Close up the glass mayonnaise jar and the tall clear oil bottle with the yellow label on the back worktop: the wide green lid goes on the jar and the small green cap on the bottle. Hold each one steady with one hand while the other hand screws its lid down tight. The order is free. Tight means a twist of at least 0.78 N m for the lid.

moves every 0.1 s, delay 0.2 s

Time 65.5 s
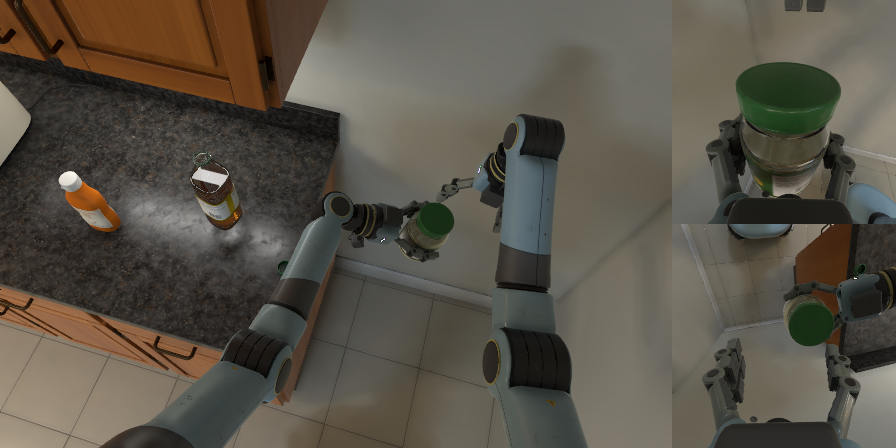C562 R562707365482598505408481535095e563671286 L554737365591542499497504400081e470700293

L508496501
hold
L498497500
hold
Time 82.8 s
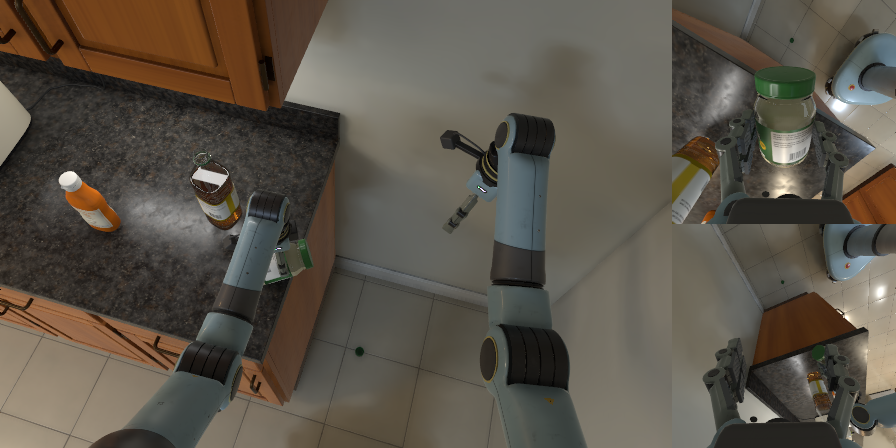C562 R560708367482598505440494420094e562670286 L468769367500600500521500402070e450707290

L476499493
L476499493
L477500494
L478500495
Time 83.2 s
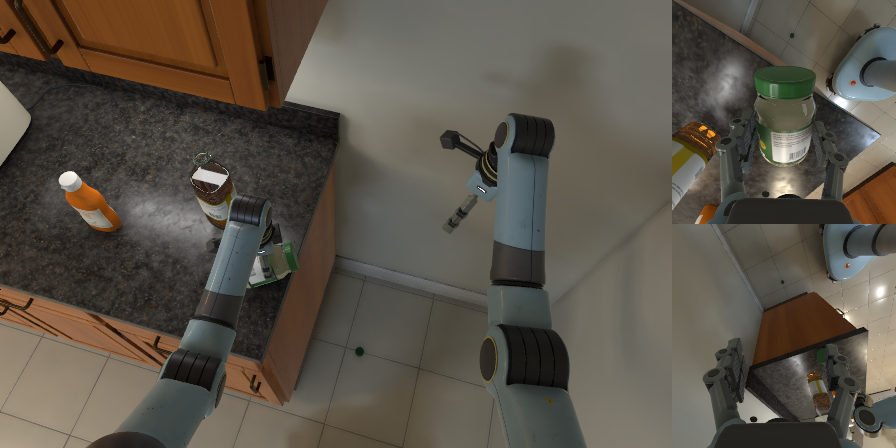C562 R560708367482598505440494420094e562670286 L459769365500600500522500402070e444709288

L482501495
L487503496
L492503497
L496502498500500500534
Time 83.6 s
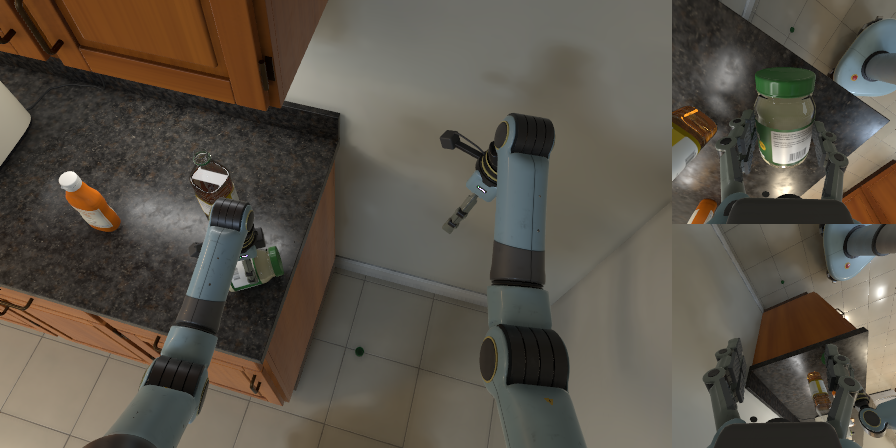C562 R560708367483598505440494420094e562670286 L451770363500600500522500402069e437710285

L498500499
hold
R500500499
hold
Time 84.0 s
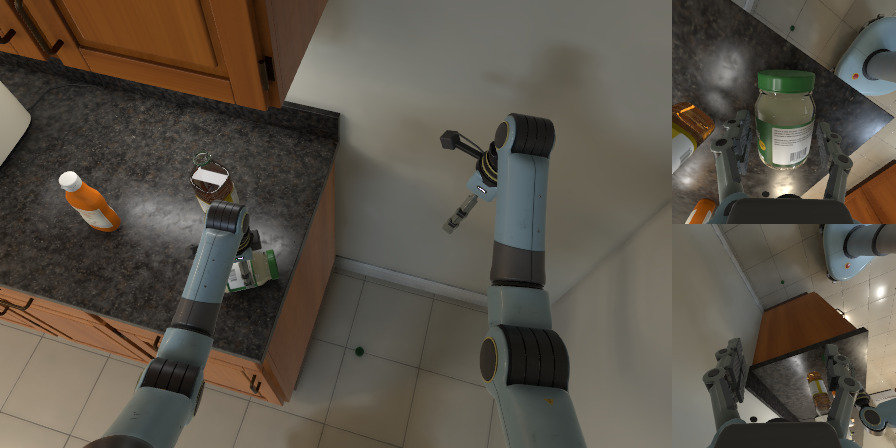C562 R560708367483598505440494420094e562670286 L449771362500600500522500402086e435711285

hold
hold
hold
L501502499499499502500
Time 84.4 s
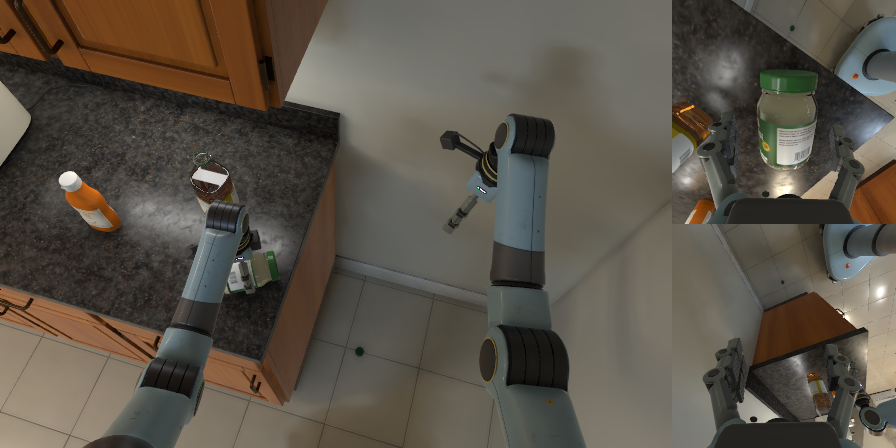C562 R560708367483598505440494420094e562670286 L449771362500600500522500402104e435711285

L501504499499499505500
L501507499498500510500
L500509499497500514500
L499512499497500515500
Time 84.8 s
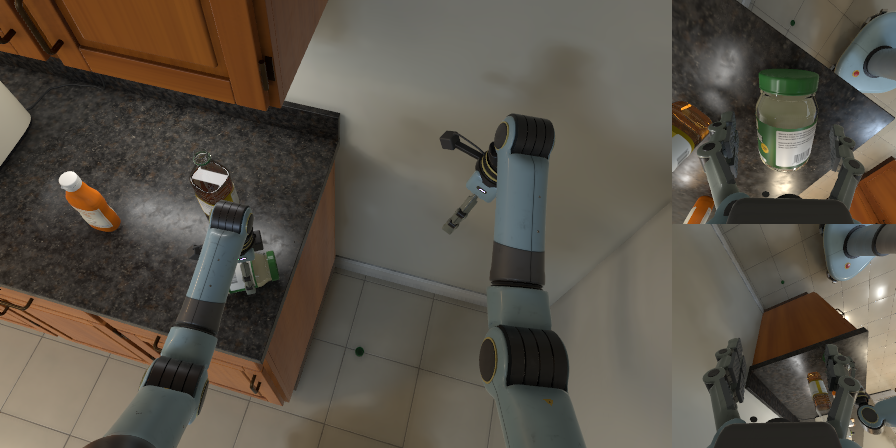C562 R560708367483598505440494420094e562670286 L449772362495600499522500403104e437710285

L499514499497500512500
L498515498498500508500
L496515499
L496512499
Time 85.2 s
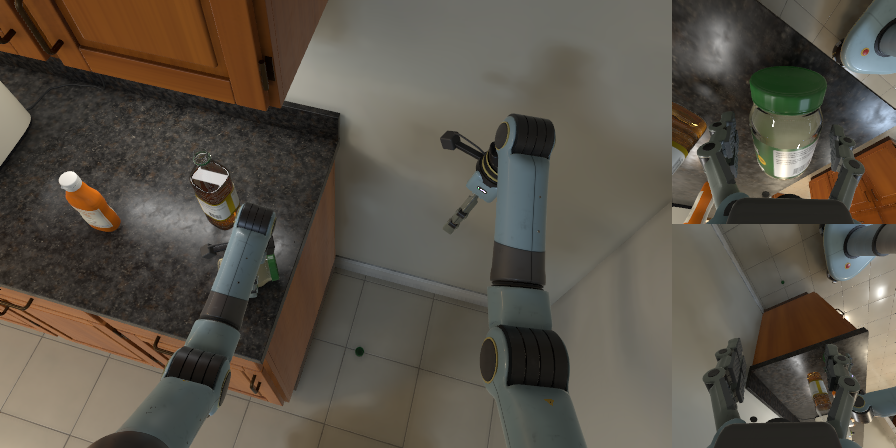C562 R560708367483598505440494420094e562670286 L449778362477597494522499402104e446709288

L497508499
hold
hold
hold
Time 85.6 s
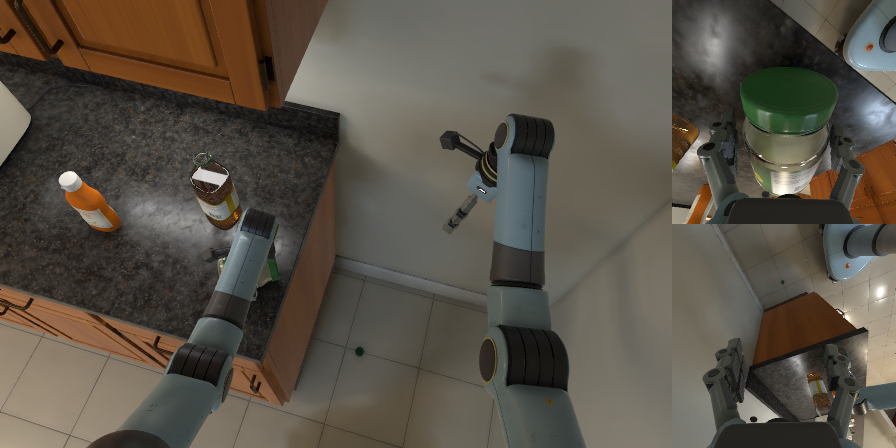C562 R560708367483598505440494420094e562670286 L448782361475597494522500402104e447708290

L500500500500500500464
hold
hold
hold
hold
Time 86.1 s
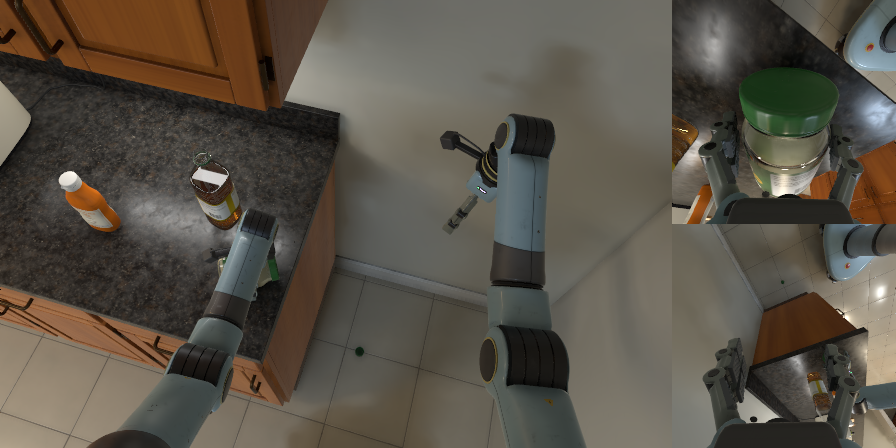C562 R560708367483598505440494420094e562670286 L448783362475597494522500402097e447708290

hold
hold
hold
L500495500
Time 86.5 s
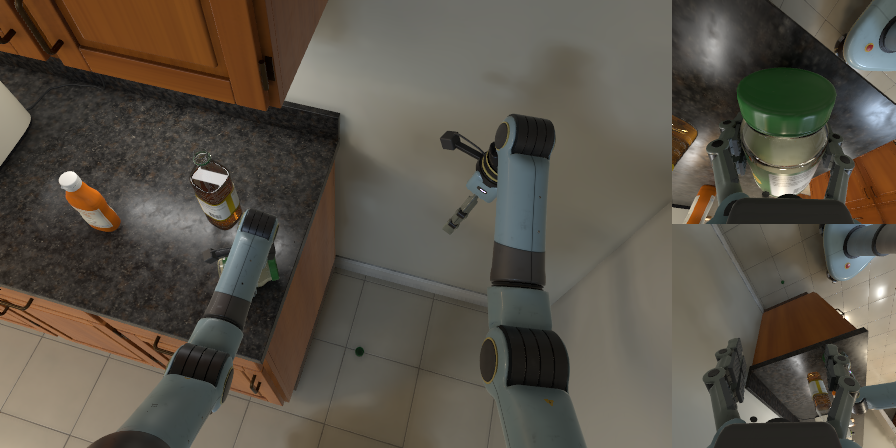C562 R560708367483598505440494420094e562670286 L448783361475597494522499402083e447708290

L499491500
L498484499501500498500
L497480497502499495500
L495477494503498490500
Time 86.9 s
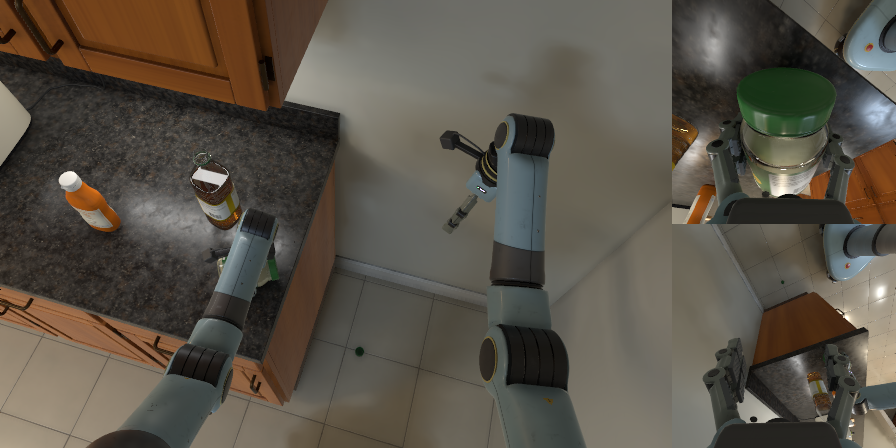C562 R560708367483598505440494420094e562670286 L448782361475597494522499402083e447708289

L493479491503497486500
L491481491504496483500
L490484490505496482500
L490485490505497482500
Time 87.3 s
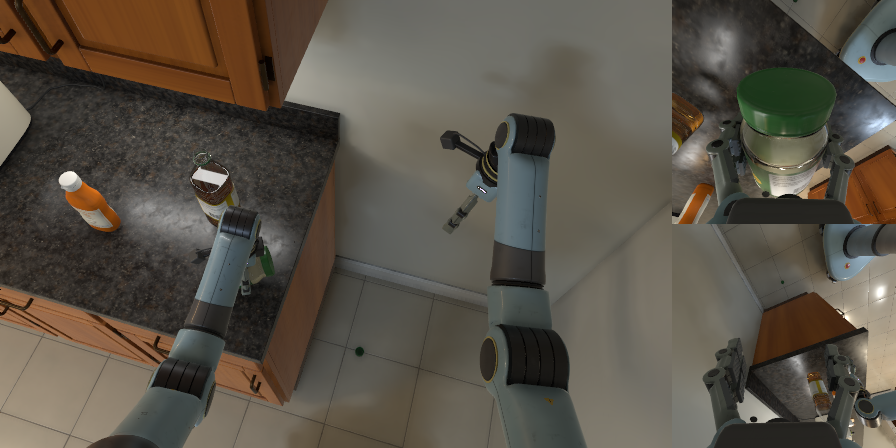C562 R560708367482598505440494420094e562670286 L446774360488599497525500403083e438711284

L490485490505497482500
L490486491506496481500
L490487490506496481500
L490488490506496482500
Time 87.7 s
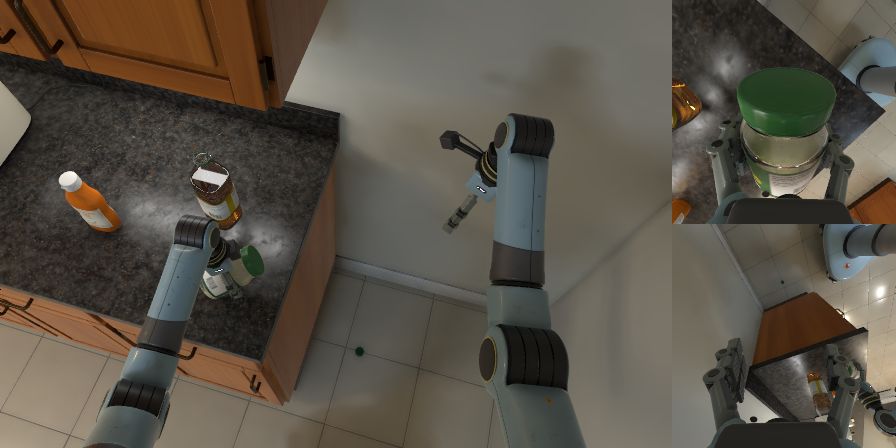C562 R560708367483598505440494420094e562670286 L442769356513599504530500405083e420712276

L490488490506497482500
L490490490507496482500
L489491490507496482500
L489493490507496482500
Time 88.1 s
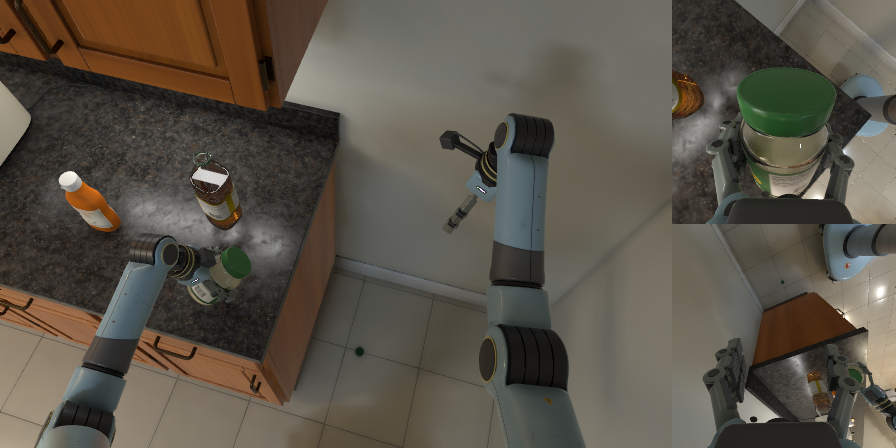C562 R560708367483598505440494420094e562670286 L438765352538591514535500406083e401708267

L489494491507496483500
L488496491508496483500
L488497491508496483500
L487499491508496483500
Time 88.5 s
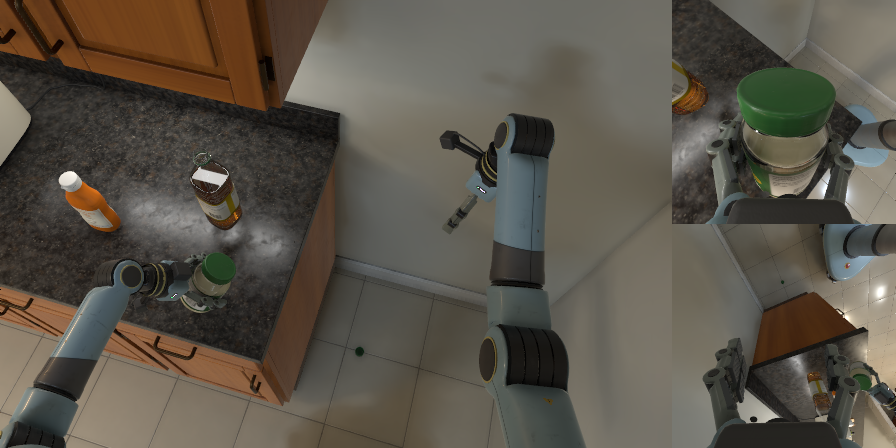C562 R560708367483598505440494420094e562670286 L434764349558577526541500409083e388701258

L487500491508495484500
L488502491508495484500
L489503490508496484500
L489503491508496485500
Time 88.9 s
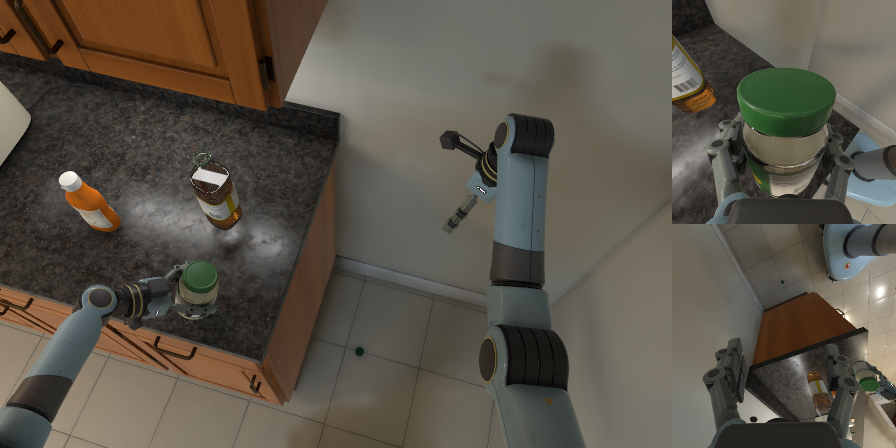C562 R560708367483598505440494420094e562670286 L429763346573557538546500411083e383698252

L489504492508496486500
L492509494507497489500
L495513496505498492500
L499515498
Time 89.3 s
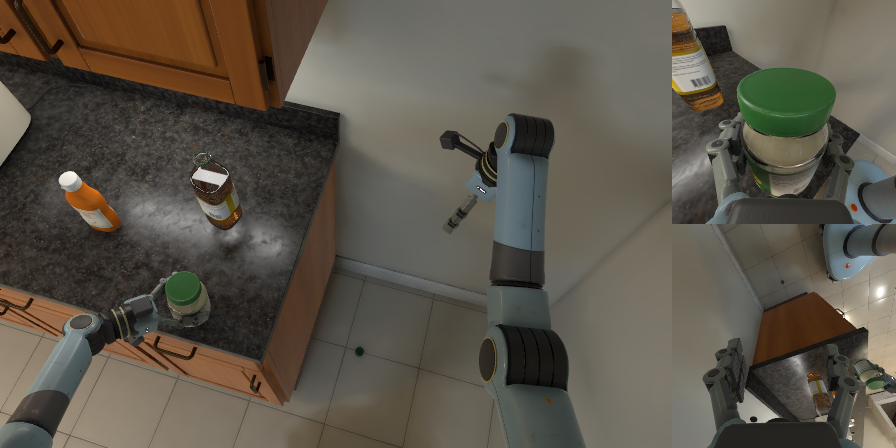C562 R560708367483598505440494420094e562670286 L424765342581534548551500414083e386701250

L501514499
L501510499
L500506499500500500518
hold
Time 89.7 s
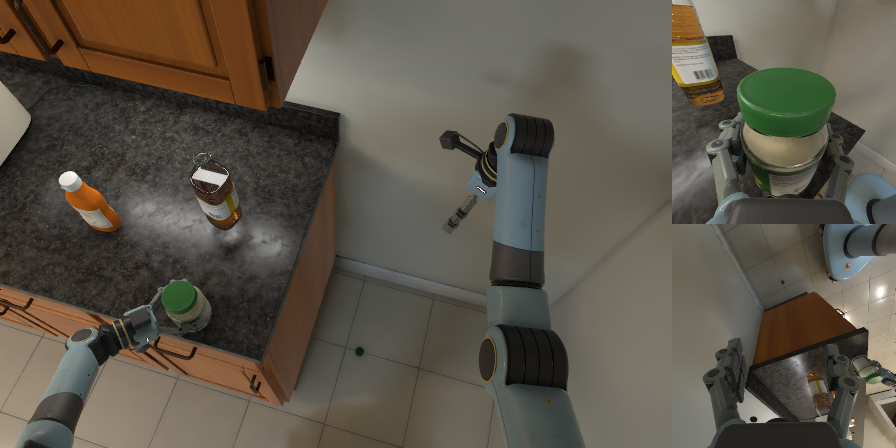C562 R560708367483598505440494420094e562670286 L423772341582526551553500415083e393706253

L500502499
hold
hold
hold
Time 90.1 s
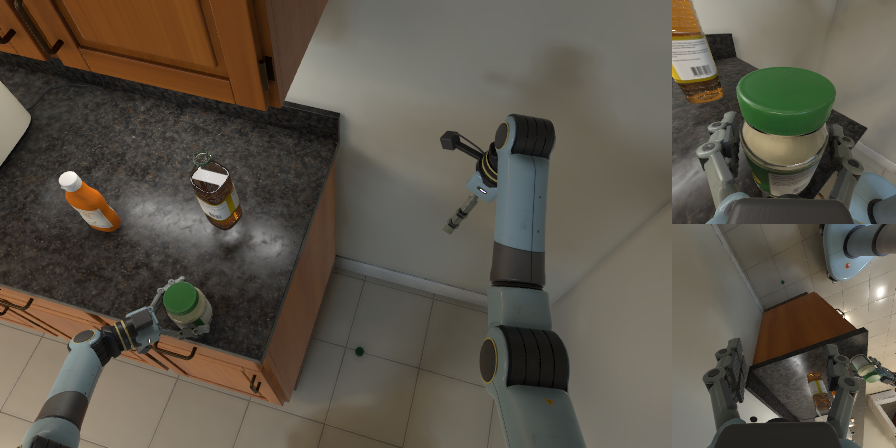C562 R560708367483598505440494420094e562670286 L423773341582525551553500415103e394707255

R503505497501495501500 L495498497
R505513494503488502500 L489496493
R509525488505477503500 L480494487
R511533484508469503500 L473491482
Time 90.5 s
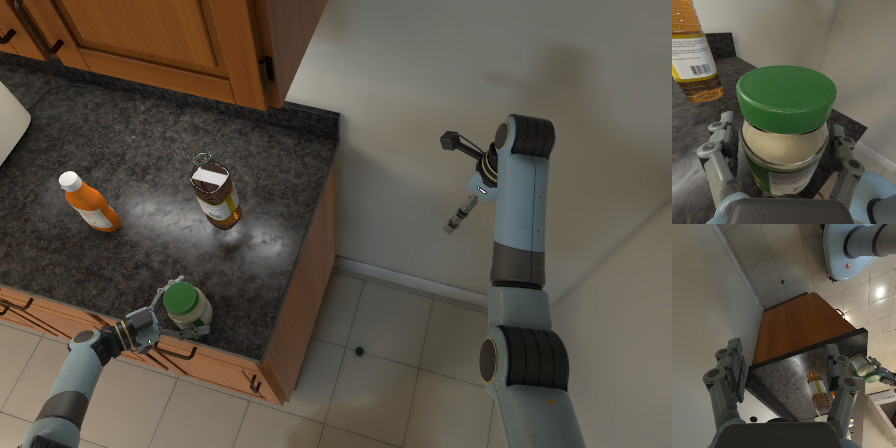C562 R560709367482598505442494418094e562671286 L422773341582526551553500415104e394707255

R514540480510464503500 L469489481498501500500
R513542479511462502500 L470488483495502500500
R513544478513461501500 L476486490487503501500
R512544477514461500500 L484484498480504502500
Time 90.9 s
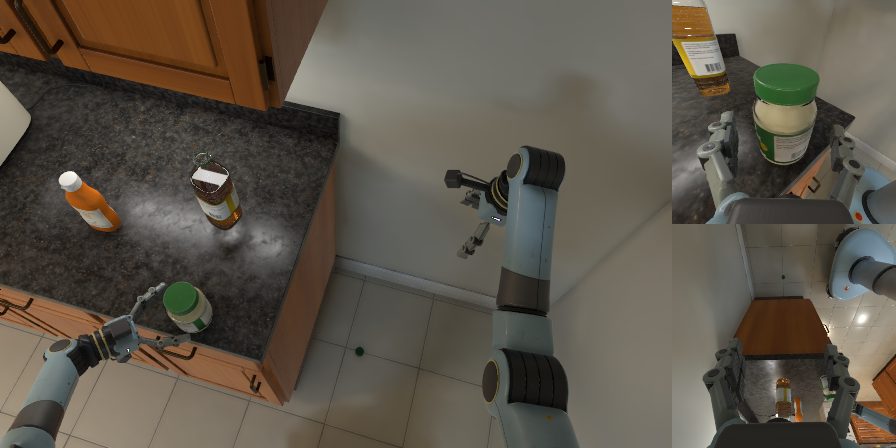C562 R564722361475597507479502402094e566682280 L412770335582526550553499415104e387702251

R513545476515461499500 L492483503475505503500
R513545476516462498500 L497483505472505504500
R511546474517463498500 L500484506471504507500
R511546473518463497500 L501484506472502510500
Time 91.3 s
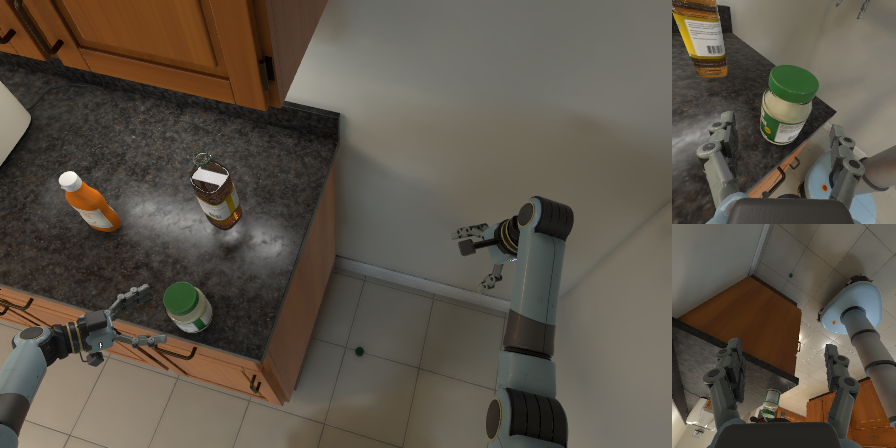C562 R569740352470595511533521408094e569696268 L405764333584540538548478415104e379693252

R510545472520464496500 L503485504474500512500
R509545472521465495500 L504486504476499513500
R507544472522466495500 L505487504478497516500
R506542474523467495500 L506487504480495518500
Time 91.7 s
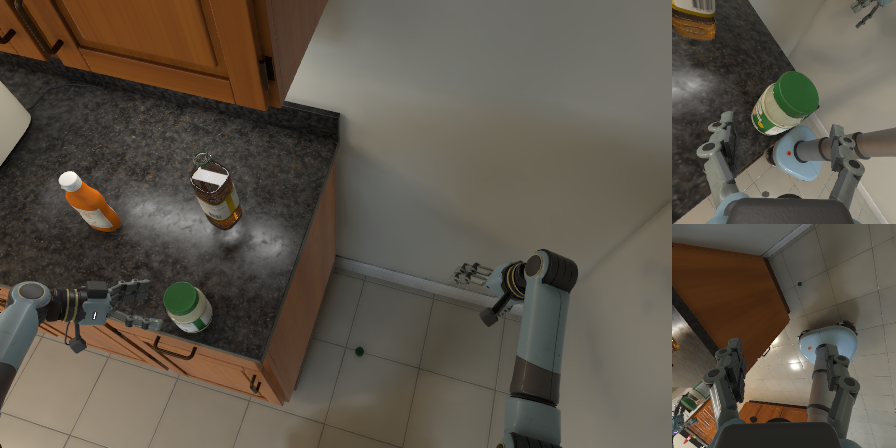C562 R574759341466592519574538445094e572708253 L405758335578561514550453428104e374686258

R506539475524469494500 L509488505484493520500
R506535477524473493500 L511489505488492521500
R504526482519480494500 L513491504491490521500
R502516488513487496500 L515492504493488522500
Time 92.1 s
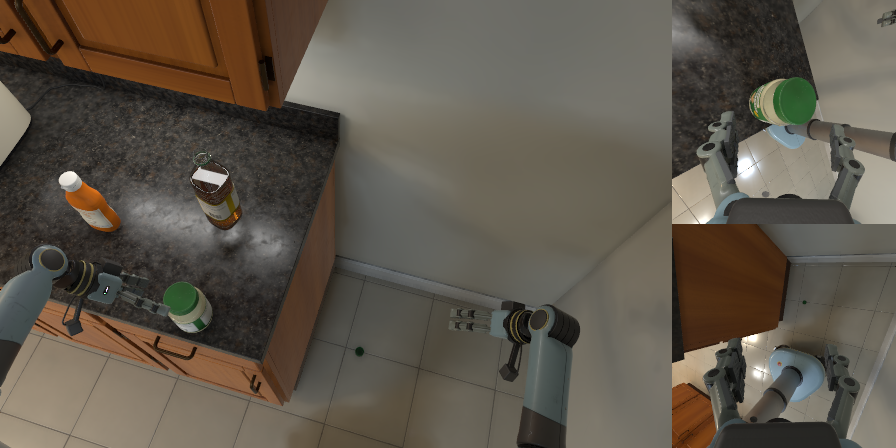C562 R576777330461587531591541499094e575716237 L408753337559581498567450446104e373683262

R501507495506493498500 L517494503495486522500
L517495503497483522500
L515495501499480521500
L512495500500479519500
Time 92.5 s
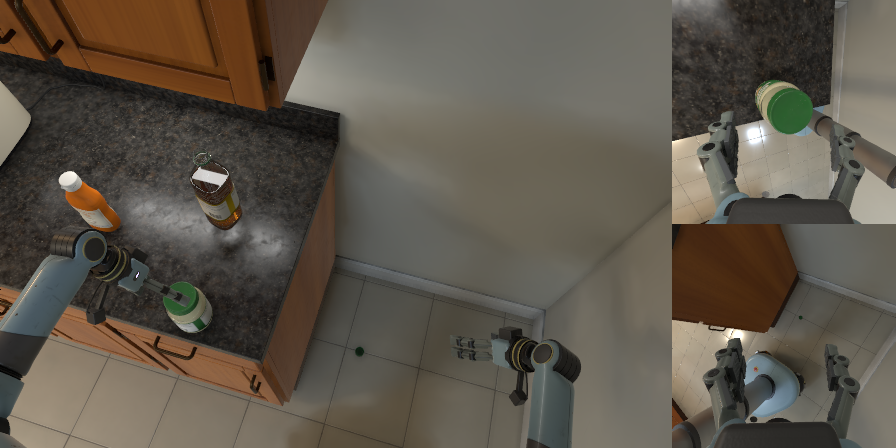C562 R577785325459582540591533526094e576719229 L413750338531595496588470463104e377687264

L509496499500482514500
L506498499500487509500
R500500500 L502499499500493505500
hold
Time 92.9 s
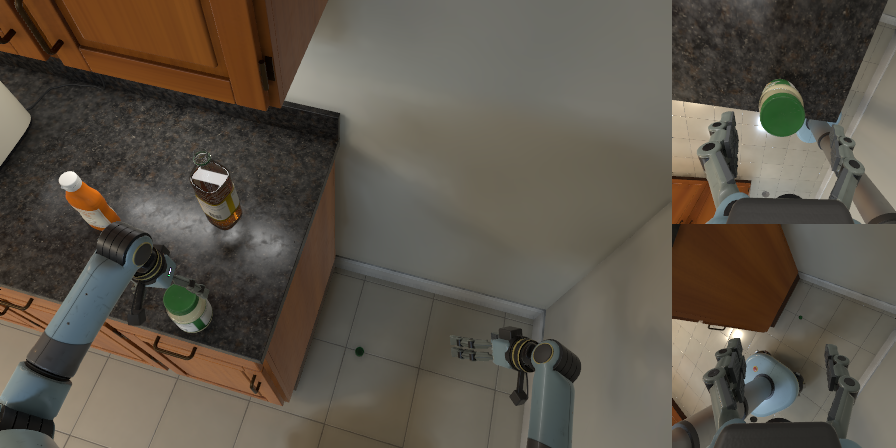C562 R578785325459582540591533526094e576718229 L419748339505600500599495489104e387698265

hold
hold
hold
hold
L500500500
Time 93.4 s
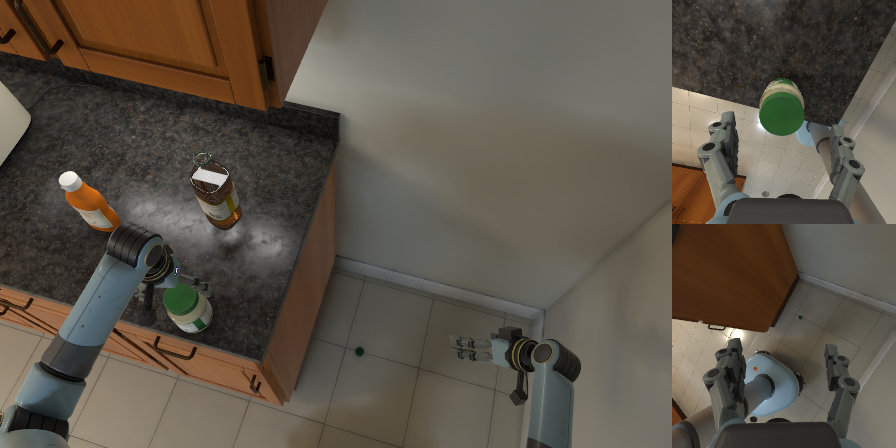C562 R578785325459582540591533526094e576718229 L419748338500600500600500495104e390700265

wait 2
L500504500500498500500
L499509501500496500500
L497517501499494500500
L497522501500494500500
L498523500500496500500
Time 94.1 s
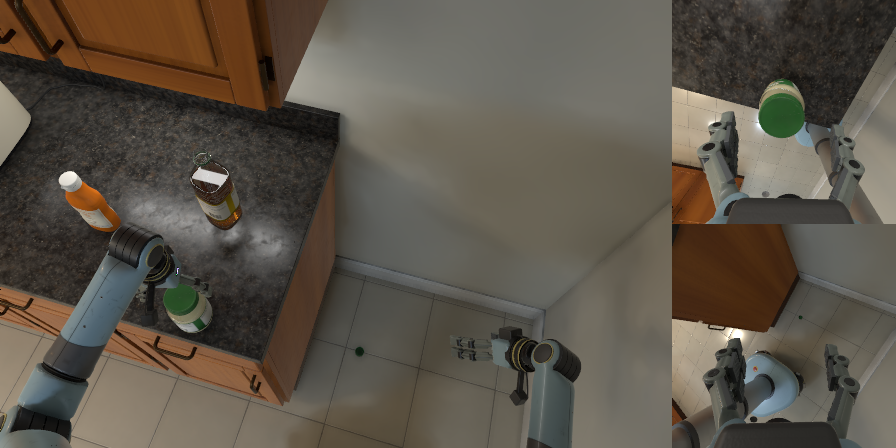C562 R578785325459582540591533526094e576718229 L419749339500600500600500498104e391701265

L499520500500498500500
L500514500
L500508500
L500503500
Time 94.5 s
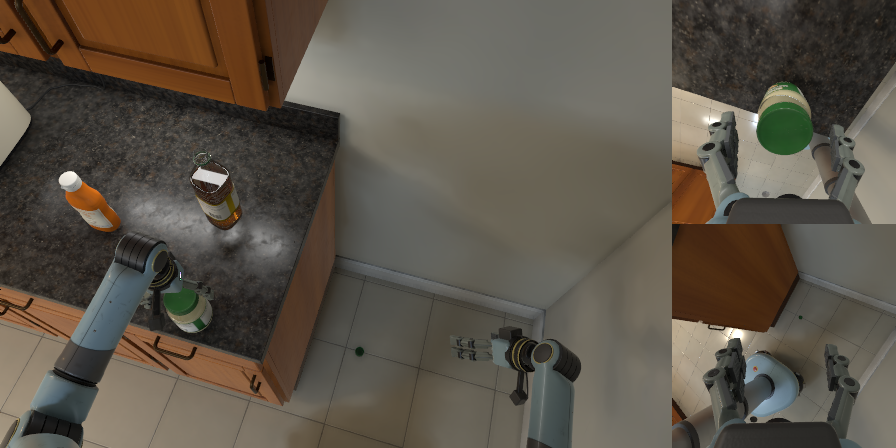C562 R578785325459582540591533526094e576718229 L418758339500600499600500504104e394704264

hold
hold
L500499499500500500460
L500500499500500500460
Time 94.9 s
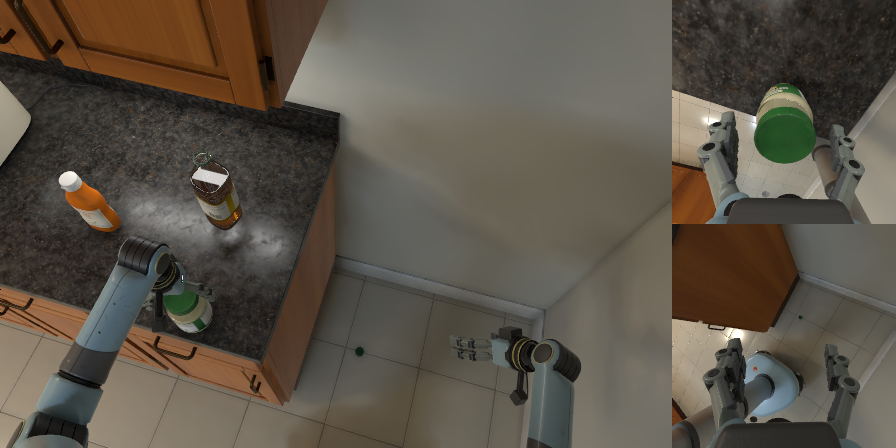C562 R578785325459582540591533526094e576718229 L418761339500600500600500504104e395705264

L500500500500500500460
L500500500500500500460
L500499500500500500460
L499500499500500501460
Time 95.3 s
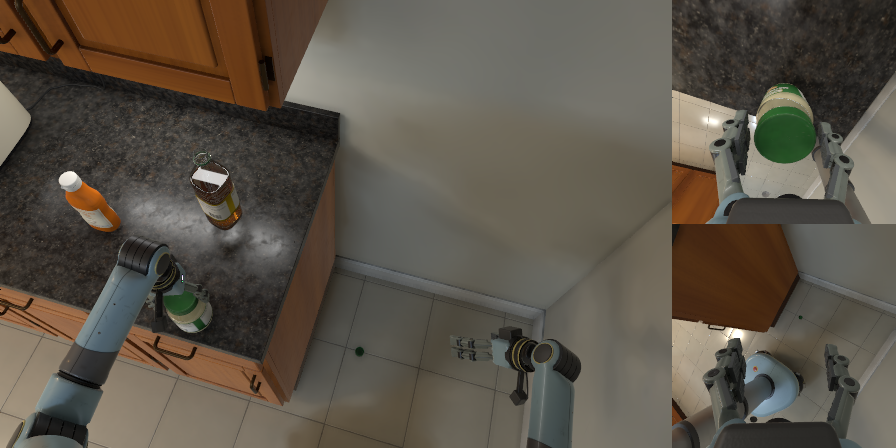C562 R578785325459582540591533526094e576718229 L418761339500600500600500504076e395705263

R500499499501500500500 L500499499500500500490
L500499499500500500490
L500499500500500500490
R500500500
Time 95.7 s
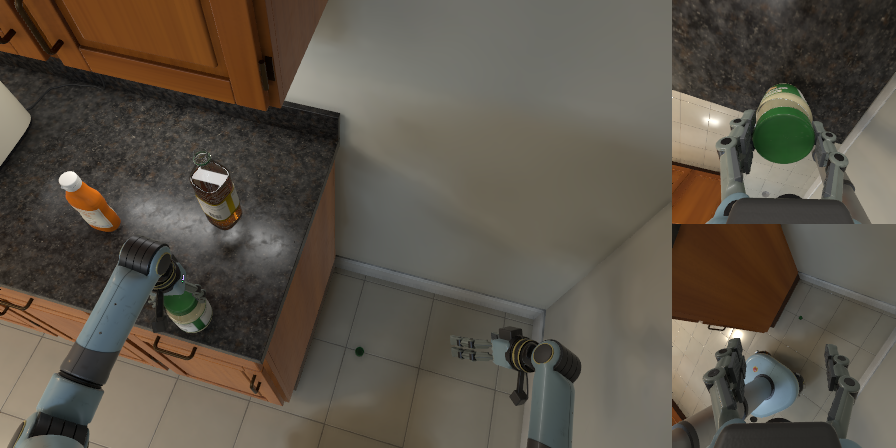C562 R578785325459582540591533526094e576719229 L418761339500600500600500504068e395705263

hold
hold
L499499499
hold
hold
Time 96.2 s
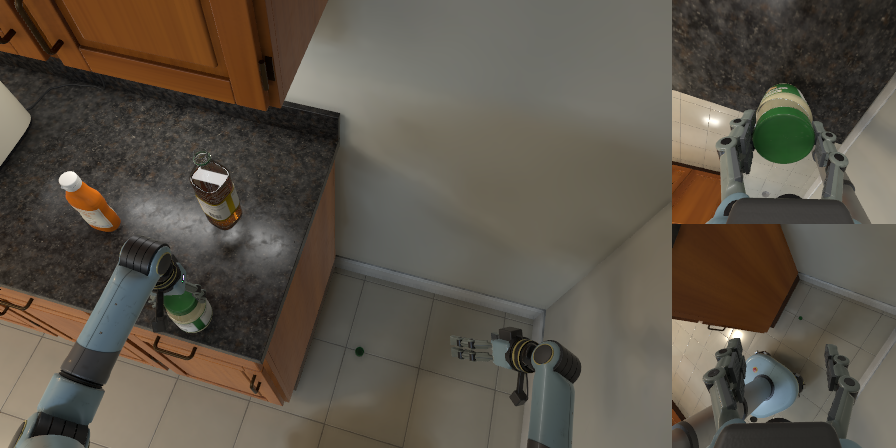C562 R578785325459582540591533526094e576719228 L418761339500600500600500504068e396705264

L500496500
L500491499
L500484500
L501479499
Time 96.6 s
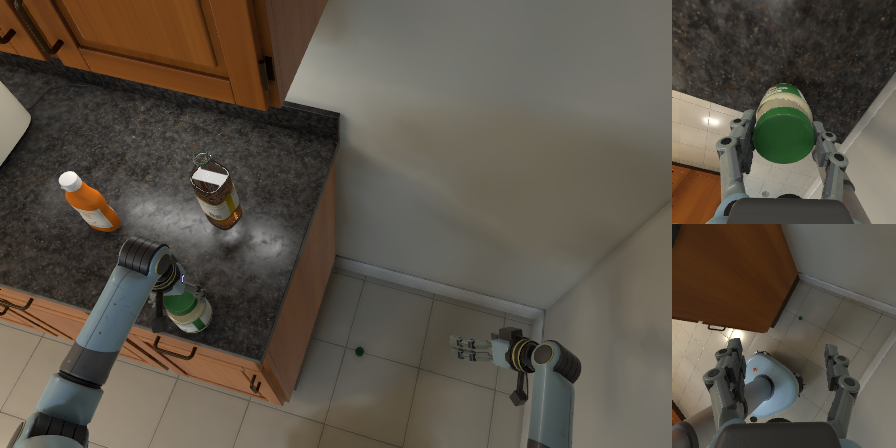C562 R578785325459582540591533526094e576719228 L418761339500600500600500504068e395705263

L501478499
L500483499
L500490500
hold
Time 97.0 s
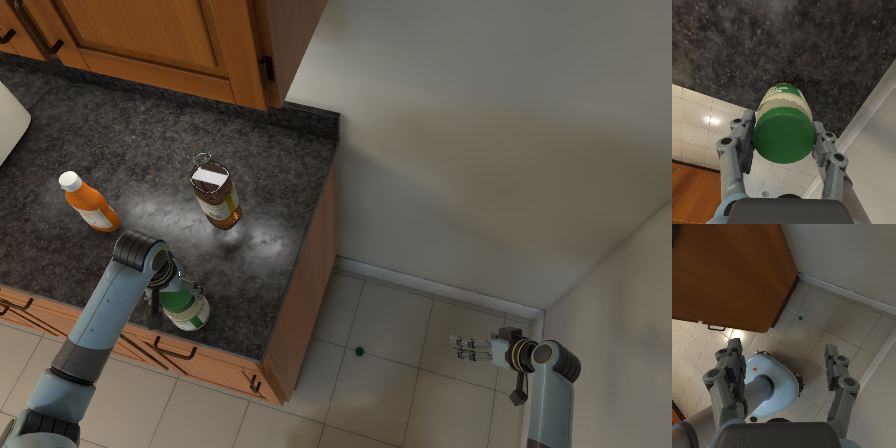C562 R578785325459582540591533526094e576719229 L418755339500600500600500504068e392703264

hold
hold
L506494501500499498500
L513491502499499495500
L525488505499498492500
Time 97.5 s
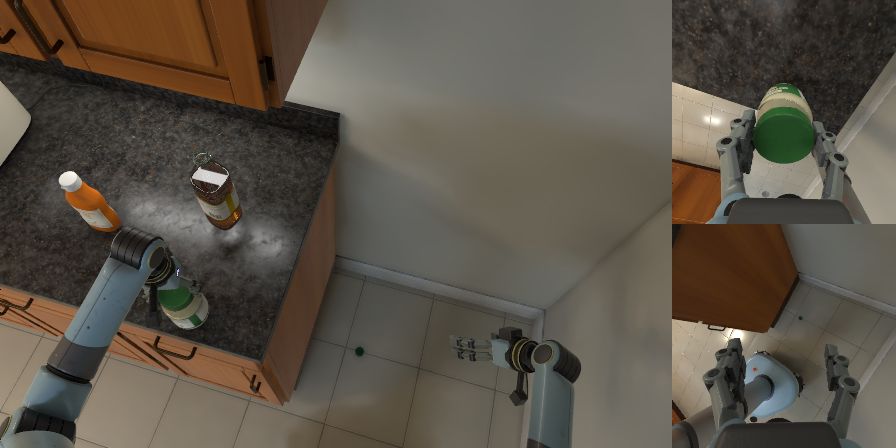C562 R578785325459582540591533526094e576719228 L418753339500600500600500504068e392702265

L534486506499497489500
L542486507499497487500
L544487507499497486500
L546491508499496485500
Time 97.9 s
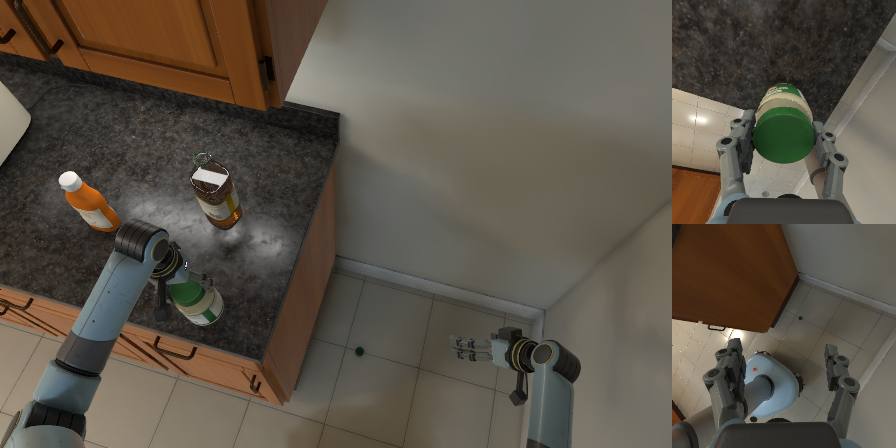C562 R578785325459582540591533526094e576719228 L427750341510599498599490507068e395703268

L546494508500495486500
L546498507500494487500
L545500507500493487500
L544504508500493488500
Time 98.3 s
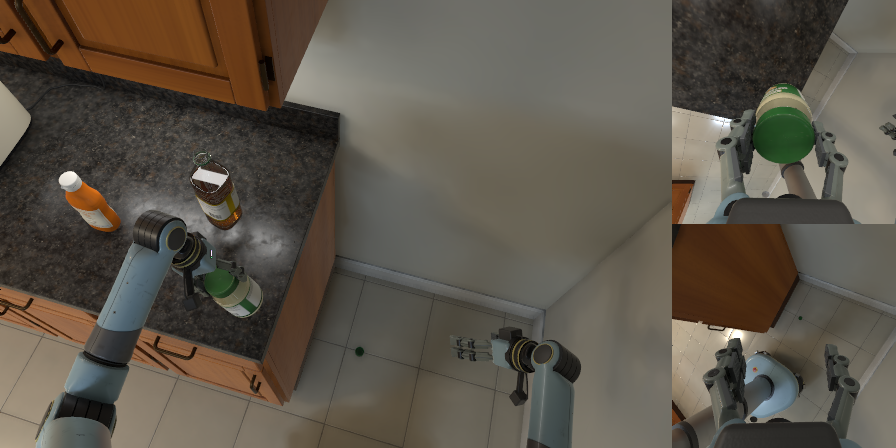C562 R578785325459582540591533526094e576719228 L445747344529596498595471513068e405708272

L543507509500492489500
L542509509500491490500
L541512509499490491500
L539515510498489492500
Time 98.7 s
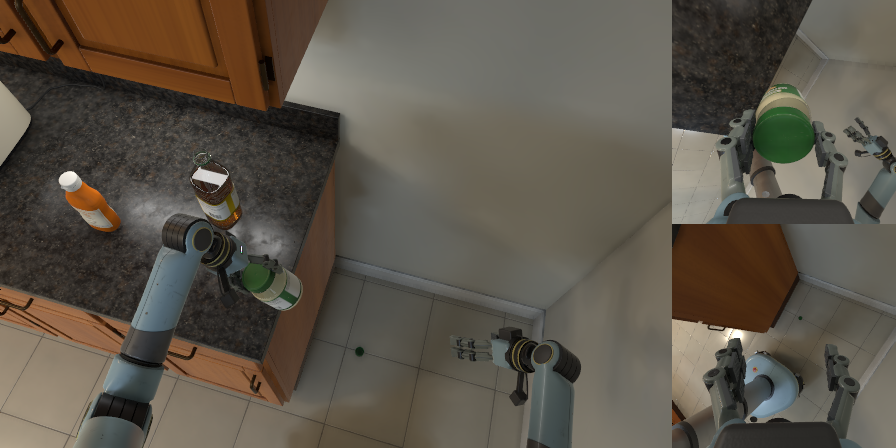C562 R578785325459582540591533526094e576719228 L464750348544590502588457523069e418713272

L537518512497489494500
L534521513495489497500
L532524514494488499500
L530526514493488501500
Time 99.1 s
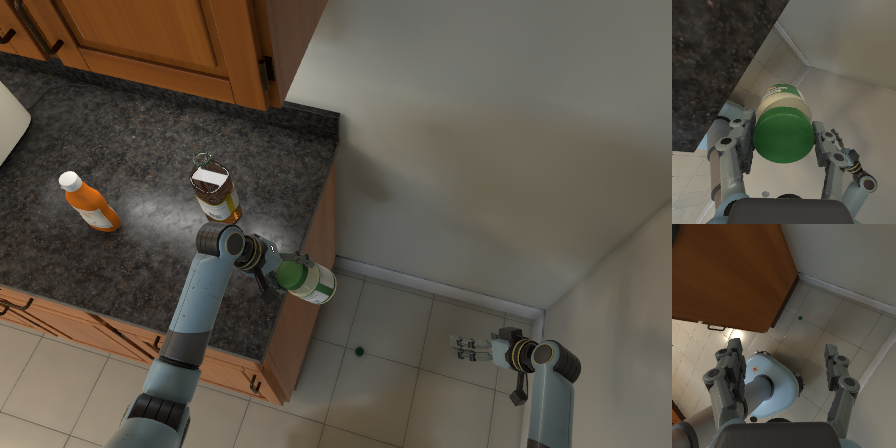C562 R578785325459582540591533526094e576719228 L480757352551586506579450536069e432716272

L527528514493488503500
L524530514494489506500
L522532514496489508500
L522532513499489509500
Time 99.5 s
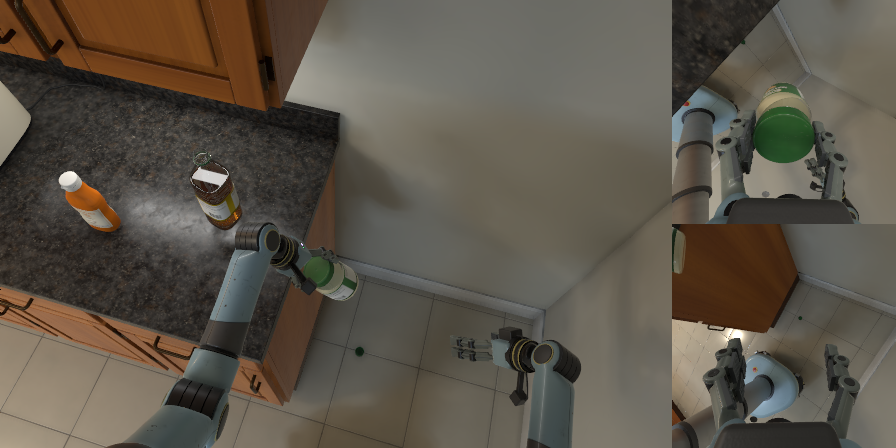C562 R578785325459582540591533526094e576719228 L493769358548588506573457554069e447715278

L522532512503490510500
L522530510507492509500
L521526508510494508500
L517518505509496505500
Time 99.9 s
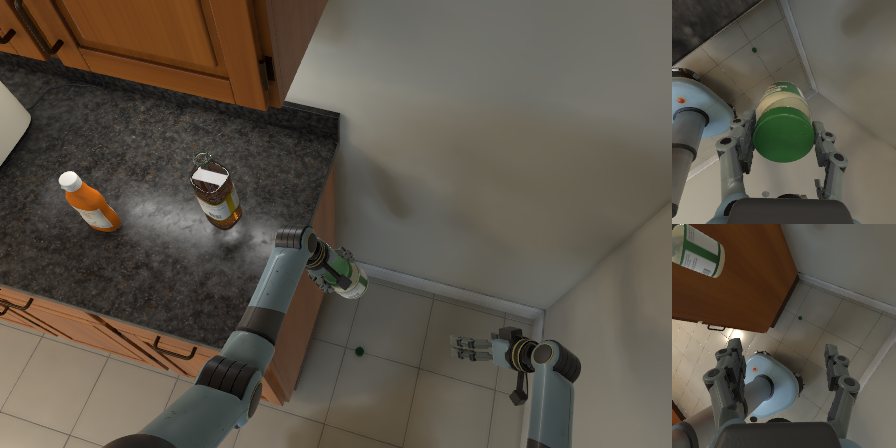C562 R578785325459582540591533526094e576719228 L503784363534593509569468565069e460709285

L512510503507498503500
L505503502
L501499501502500500500
L499497500
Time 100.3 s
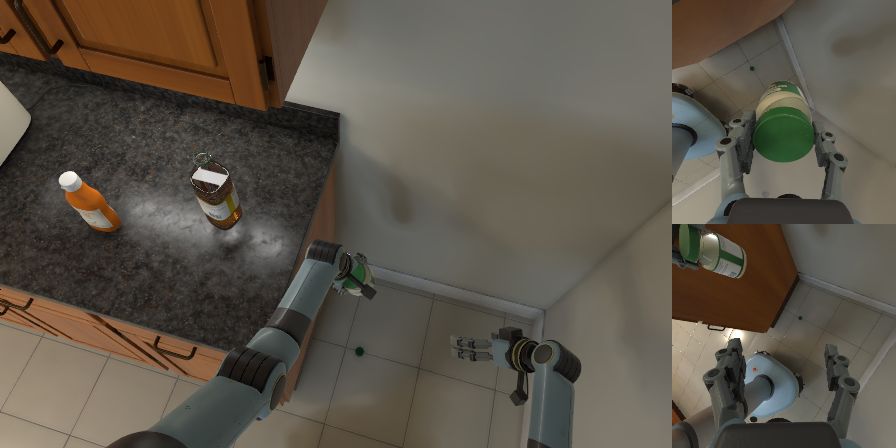C562 R578785325459582540591533526094e576719228 L510794366525594522568467566069e468705287

hold
hold
R500500499 L500498500
R500502499e500503500 L499501500501500499500e499505497
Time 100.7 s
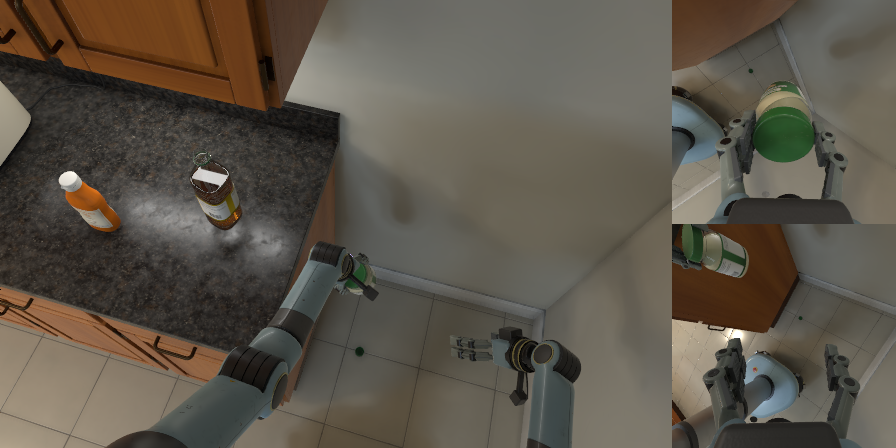C562 R578785325459582540591533526094e576719229 L511794366524594523568467565069e469705287

R499506499e500507500 L499504500e499510497
R499510499e500511500 L499508499e499514497
R499513499e500514500 L500510500e500516498
R500516500e500518500 L500514500e500520498
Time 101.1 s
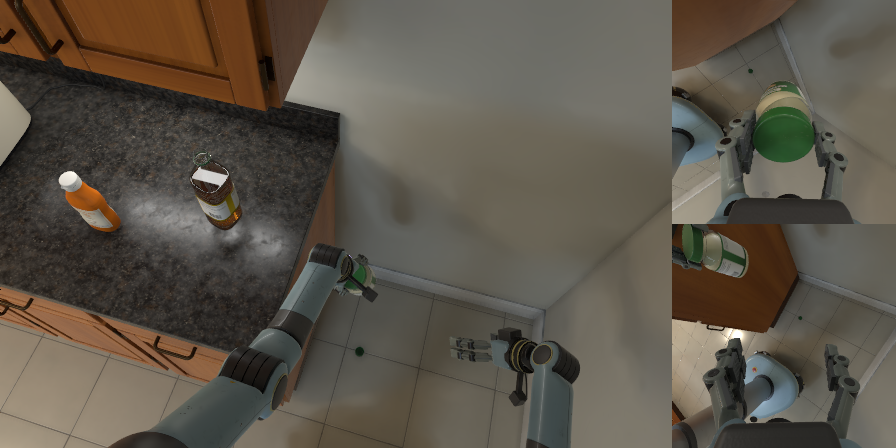C562 R578787325459582540591533526094e576720229 L511796366525594523568466565069e468706287

R500519500e500521501 L500517500e500523498
R500522499e500522501 L500520499e500523499
R500525499e500521501 L500523499e501520501
R500525499e500520502 L500523500e501519502
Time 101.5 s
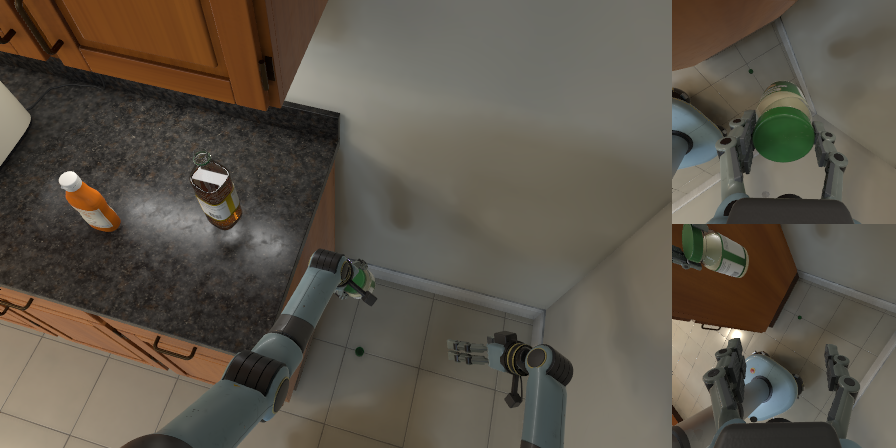C562 R578794325459582540591533526094e576727229 L511804366525594523568466565069e468713288

R500522499e500521501 L500520500e500521500
R500519499e500521500 L500517500e500523497
R500519499e500521500 L500517499e500523497
R500520499e500521500 L500518500e500523498
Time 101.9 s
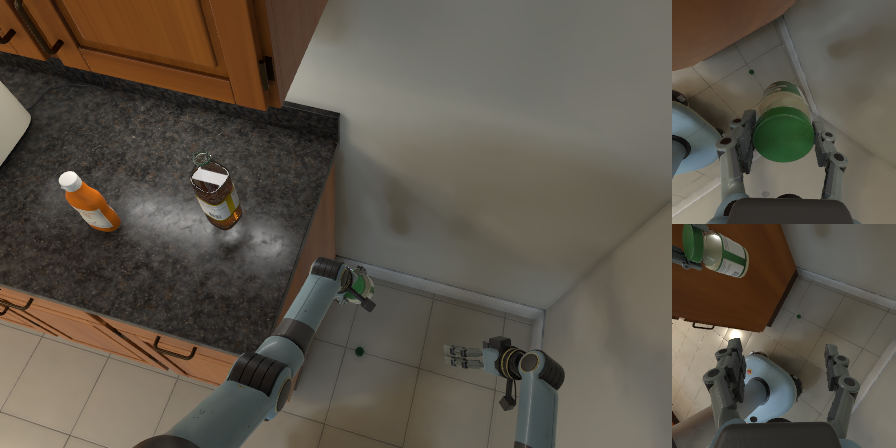C562 R578804325459582540591533526094e576735229 L511814366525594523568466565069e469720289

R500521499e500522500 L500518500e500523498
R500520499e500521500 L500517500e500524497
R499519499e500521500 L500516500e500524497
R499518499e500521500 L500516500e500524497
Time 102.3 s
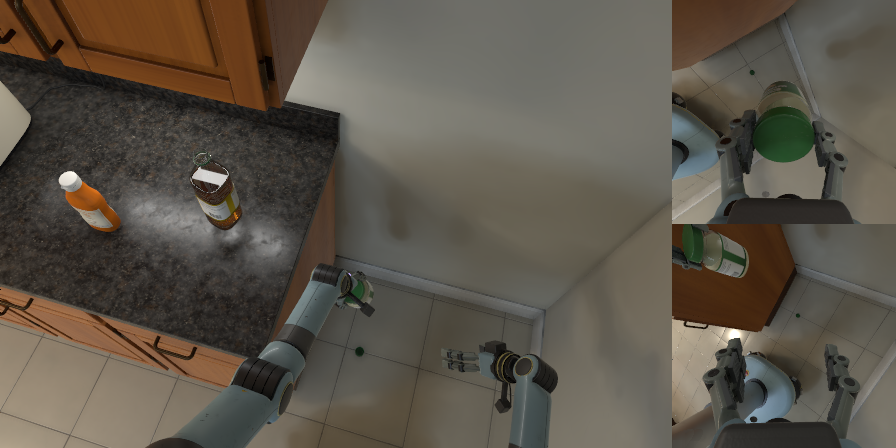C562 R578813325459582540591533526094e576744229 L511823366525594523568466565069e469729289

R500521499e500521501 L500519499e500523498
R500520499e500521500 L500518499e500524497
R500521499e500521501 L500519499e500523498
R500518499e500521500 L500516500e500524497
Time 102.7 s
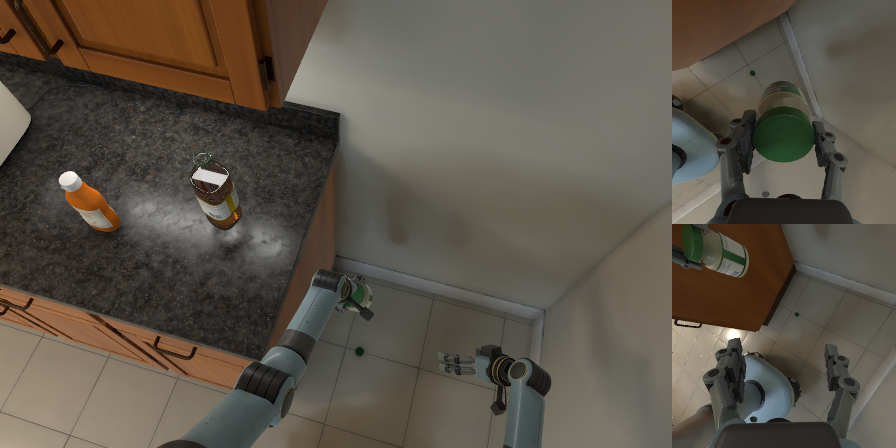C562 R578822325459582540591533526094e576752229 L511831366525594523568466565069e469738288

R500519499e500521500 L499517499e500524497
R500519500e500521500 L500517500e500524497
R499520499e500521501 L500519500e500524498
R499520500e500522500 L500519500e500524498
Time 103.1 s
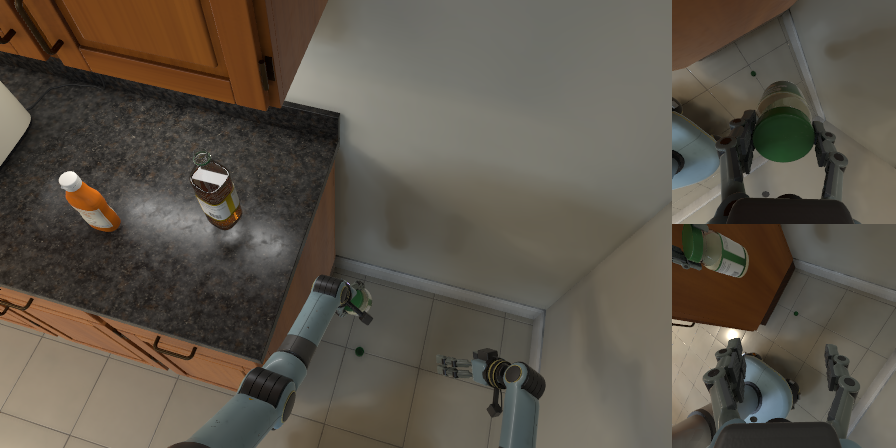C562 R578830325459582540591533526094e576761229 L511839366525594523568466565069e469747288

R500520499e500522500 L500518500e500525497
R500520499e501522500 L500517499e500525496
R500520499e501521500 L500518499e500524497
R500520499e500521501 L500518499e500523498
